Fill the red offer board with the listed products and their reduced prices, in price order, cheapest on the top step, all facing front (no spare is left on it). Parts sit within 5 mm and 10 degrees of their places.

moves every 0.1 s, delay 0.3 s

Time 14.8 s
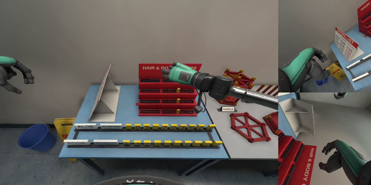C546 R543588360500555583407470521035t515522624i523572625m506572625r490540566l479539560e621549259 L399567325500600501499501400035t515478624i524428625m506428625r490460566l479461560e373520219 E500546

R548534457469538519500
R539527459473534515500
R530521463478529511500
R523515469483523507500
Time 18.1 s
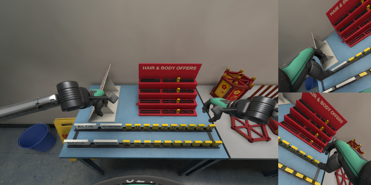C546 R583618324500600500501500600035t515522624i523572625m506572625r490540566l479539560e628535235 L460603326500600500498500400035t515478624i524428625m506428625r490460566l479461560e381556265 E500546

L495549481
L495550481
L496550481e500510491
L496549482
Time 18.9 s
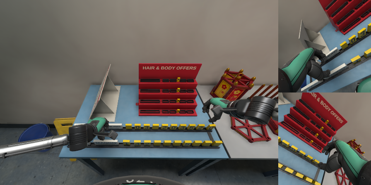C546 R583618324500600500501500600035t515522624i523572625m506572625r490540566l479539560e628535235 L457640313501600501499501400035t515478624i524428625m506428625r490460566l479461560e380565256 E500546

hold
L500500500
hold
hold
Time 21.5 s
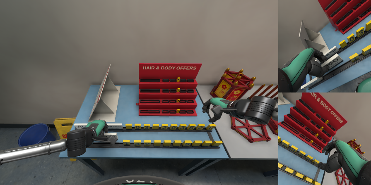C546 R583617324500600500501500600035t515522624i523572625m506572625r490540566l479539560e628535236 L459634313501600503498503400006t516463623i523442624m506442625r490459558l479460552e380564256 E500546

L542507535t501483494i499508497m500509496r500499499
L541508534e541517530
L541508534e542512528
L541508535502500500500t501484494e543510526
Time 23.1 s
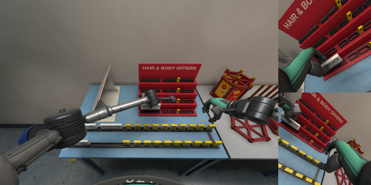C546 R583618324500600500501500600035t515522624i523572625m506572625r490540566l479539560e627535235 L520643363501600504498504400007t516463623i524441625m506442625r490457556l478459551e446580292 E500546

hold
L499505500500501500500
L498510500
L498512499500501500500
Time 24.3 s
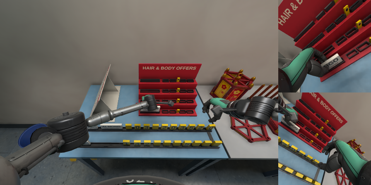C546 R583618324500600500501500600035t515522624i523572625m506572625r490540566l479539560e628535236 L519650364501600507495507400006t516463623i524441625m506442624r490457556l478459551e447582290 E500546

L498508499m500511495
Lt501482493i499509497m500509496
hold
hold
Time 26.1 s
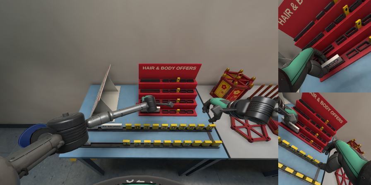C546 R583618324500600500501500600035t515522624i523572625m506572625r490540566l479539560e628535236 L520651363501600508495508400013t515468624i523438624m506442623r490457556l478459551e447582290 E500546

Li501496500m500482504r500501503l500500503
L497503504i501496501m500481505r500500502l500500502
L497499504m501480505r500500502
L497494504i500496501m501480505r500500502
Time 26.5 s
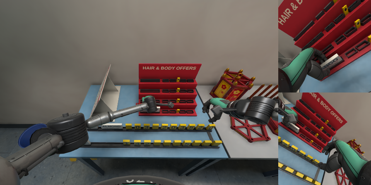C546 R583618324500600500501500600035t515522624i523572625m506572625r490540566l479539560e628535236 L520651363502600508495508400025t515475624i523433625m506438622r490459562l478460556e447582290 E500546

L498485504m501482504r500500502l501500501
L499476503i500498500m501485503e491491507
L499472503i500502500l500500501e490490508
L497474499m500509499e489492506
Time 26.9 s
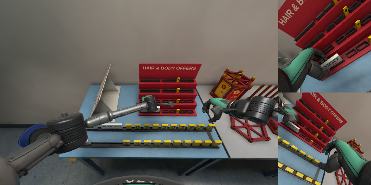C546 R583618324500600500501500600035t515522624i523572625m506572625r490540566l479539560e628535236 L519649363501600508495508400030t515475624i524430626m506431625r490459564l478460558e446582290 E500546

L483477491499500500500m499514498
L466482483m499513498
L454494477498499500500
L450505476
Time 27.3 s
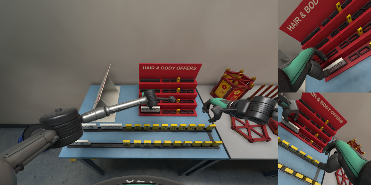C546 R583618324500600500501500600035t515522624i523572625m506572625r490540566l479539560e628535235 L518638362501600507495507400035t515475624i524430626m507421627r490459566l478460559e439579292 E500546

L449511475498499500500e451500481
L450513475e453496479
L451513475498500501500e455494477
L450513475498500501500e458493474
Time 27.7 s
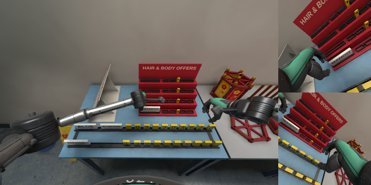C546 R583618324500600500501500600035t515522624i523572625m506572625r490540566l479539560e628535235 L500636354501600506496506400030t515475624i524431626m506430626r490459566l478460559e419580286 E500546

L450513475498499500500e459491472
L450512475498499500500e462487472
L455511477
L462509481498500500500
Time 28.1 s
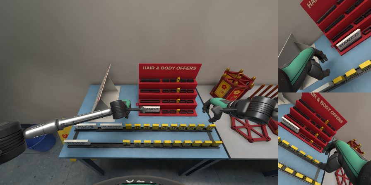C546 R583618324500600500501500600035t515522624i523572625m506572625r490540566l479539560e628535235 L479642343501600504497504400030t515475624i524431626m506430626r490459566l478460559e400577275 E500546

L476506488
L490503495
L498501499
hold
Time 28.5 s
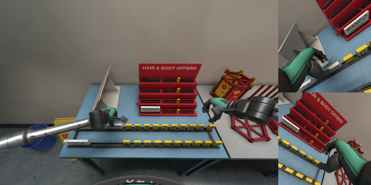C546 R583618324500600500501500600035t515522624i523572625m506572625r490540566l479539560e628535235 L463646335501600502497502400030t515475624i524431626m506431626r490459566l478460559e391572267 E500546

hold
hold
L500509500500499501500i500504500m500503500
L500517500500498501500t500495501i500509500m500508500
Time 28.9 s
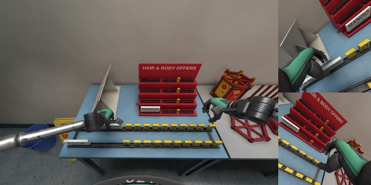C546 R583618324500600500501500600035t515522624i523572625m506572625r490540566l479539560e628535235 L460646334501600502497502400030t515475624i524431626m506431626r490459566l478460559e389571265 E500546

L500517500500498501500t500490501i500507500m500512500
L500510501t500489500i500507499m500506499
Lt500495500i500505500m500505500
L500501499t500498499i500503499m500502499
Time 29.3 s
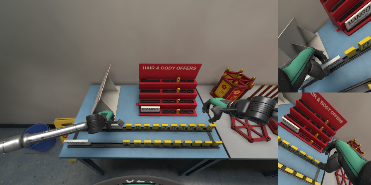C546 R583618324500600500501500600035t515522624i523572625m506572625r490540566l479539560e628535235 L460652334500600501499501400019t515472625i524437626m506437626r490459566l478460559e391574266 E500546

Lt501491497i499505498m500506498r500500499l501500499
Lt502482493i498508496m500508496r500500497l501500497
L500498501t502481493i498508497m500508496
L500495501i499508497m499509496r500500497
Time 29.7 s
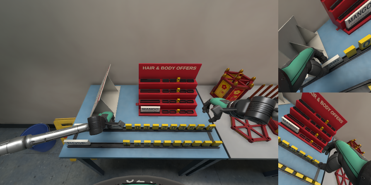C546 R583618324500600500501500600035t515522624i523572625m506572625r490540566l479539560e628535235 L460653334500600502500502400009t515466624i524442625m506442625r490459566l478460559e391575266 E500546

L500486501t501482493i499509497r500500497l501500498
L502478502l501499498
L516473511r500500497l500499498e506496514
L531474522t502483494i498508497r500500497l500500498e519502525
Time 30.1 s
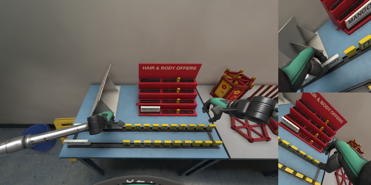C546 R583618324500600500501500600035t515522624i523572625m506572625r490540566l479539560e628535235 L460650334499600502500502400006t516464624i524442625m506443625r490459562l479460556e390574266 E500546

L543477530500501500500t502484494m500508496l500500498e530508532
L546481533501501500500t501485495r500499497l500500498e536509532
L547483533e540507532
L546481532t501486495i499507498m500507497l500499499
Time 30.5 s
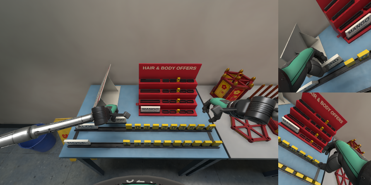C546 R583618324500600500501500600035t515522624i523572625m506572625r490540566l479539560e628535236 L468641340500600502499502400006t515464624i524442625m506443625r490460559l479460554e394573271 E500546

L546482532501501500500r499499499l500499499
L546482532502501499500t501486495
L546482532t501487495i499506498r499499499l500499499
L546482533t501488496r500499499e549490522
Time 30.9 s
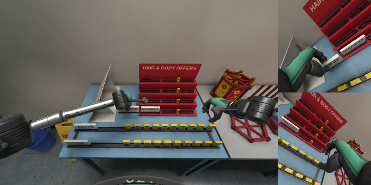C546 R583618324500600500501500600035t515522624i523572625m506572625r490540566l479539560e628535235 L488634353500600502499502400007t515464624i523442625m506443625r490459557l479459552e410576284 E500546

L546485533502501500500m499506497e552487520
L544489531e553487514
L533506523e545494506
L520521514e533500499
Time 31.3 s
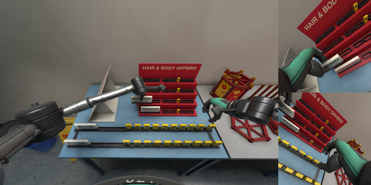C546 R583618324500600500501500600035t515522624i523572625m506572625r490540566l479539560e628535235 L507626367500600503498503400007t515464624i524442625m507443625r490458556l478458551e430574294 E500546

L507522506
L501510502
L498503501
hold
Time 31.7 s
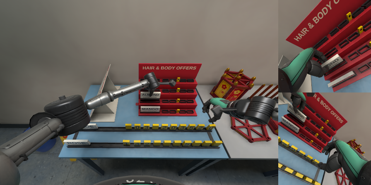C546 R582618324500600500501500600035t515522624i523572625m506572625r490540566l479539560e627535235 L520631375500600504497504400007t515464624i524442625m506443625r490457556l478458551e450571297 E500546

hold
L500500500501500500500
hold
hold
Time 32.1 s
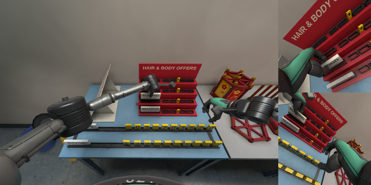C546 R583618324500600500501500600035t515522624i523572625m506572625r490540566l479539560e628535235 L520632376500600505497505400007t515464624i524442625m506443625r490457556l478458551e451572297 E500546

L499504500
L500508500
L500510499
L500510499
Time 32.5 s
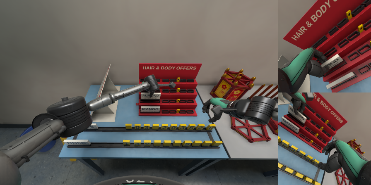C546 R583618324500600500501500600035t515522624i523572625m506572625r490540566l479539560e628535235 L520632376500600505497505400007t515464624i524442625m506443625r490457556l478458551e451572297 E500546

L500510500500500499500
L499509500
L499506500
L499505500
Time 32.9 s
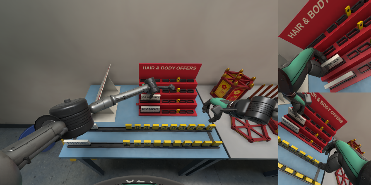C546 R583618324500600500501500600035t515522624i523572625m506572625r490540566l479539560e628535235 L520636376500600505497505400007t515464624i524442625m506443625r490457556l478458551e452573296 E500546

L499505500
L499505500499500500500t500486495
hold
hold
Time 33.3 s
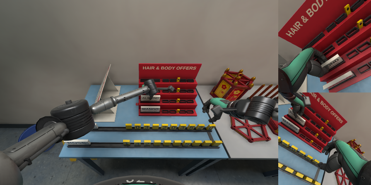C546 R583618324500600500501500600035t515522624i523572625m506572625r490540566l479539560e628535236 L520638376501600506497506400007t515465624i524443625m506443624r490457556l478458551e453574296 E500546

Lt500493498i499503499m500503499
Lt501500500i500499500m500499500
Lt500501500
Lt500501500i500498500m500498500
Lt500501500i500497500m500497501
Lt500502500i500497500m500495501
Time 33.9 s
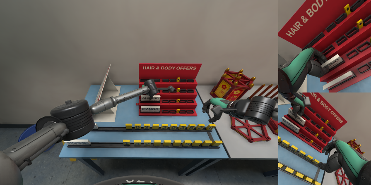C546 R583618324500600500501500600035t515522624i523572625m506572625r490540566l479539560e628535236 L520638376501600506497506400009t515466624i523442625m506443624r490457556l478458551e453574296 E500546

Lt500508499i500491500m500488501r500500503l500502503
Lt500509500m501485502r500501503l500501503
Lt500506500m501483503r500502507l501502506
L498503502i501494501m501482504r500501504l500500504
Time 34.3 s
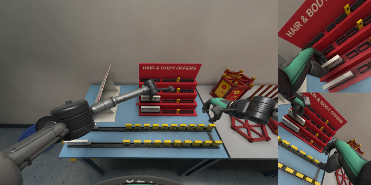C546 R583618324500600500501500600035t515522624i523572625m506572625r490540566l479539560e628535236 L520638376501600506497506400012t515468624i523439625m506443623r490457556l478458551e452574296 E500546

L498501503i501494501m501482504
L498496504t500499500m501482505r500500502l500500502
L498488504i500495501m501482505
L498478503i500496501r500500502
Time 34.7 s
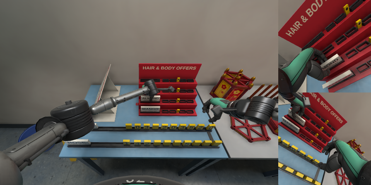C546 R583617324500600500501500600035t515522624i523572625m506572625r490540566l479539560e628535236 L520638376501600506497506400026t515476624i523433625m506437622r490459562l478460556e452574296 E500546

L495476499i500500501r500500502l501500501
L489484492i500502500m500503500
L478495481499500499500i500503499m499511498e465504498
L466503471m499512498r500501501l500501501e451508492
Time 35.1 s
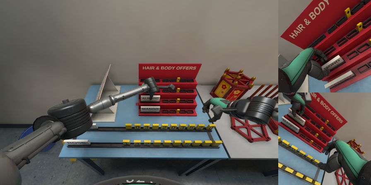C546 R583618324500600500501500600035t515522624i523572625m506572625r490540566l479539560e628535235 L519631375501600506497506400036t515475624i524428626m507420627r490459564l478460558e449573296 E500546

L458507465499500499500e444510485
L455508463499500499500e444509479
L454509462499500499500e446505476
L455509462498500499500
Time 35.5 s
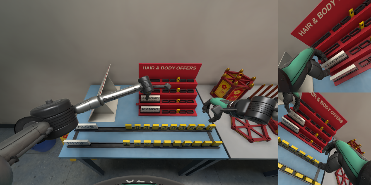C546 R583618324500600500501500600035t515522624i523572625m506572625r490540566l479539560e627535235 L511629368502600505497505400031t515475624i524431625m506428626r490459565l479460559e436574295 E500546

L455509462498500499500
L455508462
L455508462499499499500
L455508463499499498500
